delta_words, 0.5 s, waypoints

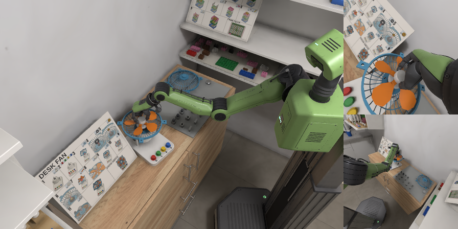R -143 1056 910, 0 100 0, -99 0 13, 16, tips 1 23 123, 24 64 125, 7 44 72, -10 41 65. Base. Camera 2041, 1 74 67, 100 -1 0

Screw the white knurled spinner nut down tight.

R up 1 away 4 tipaway 0 open 9t517493501i490509501m500500500r500500499 B500500500
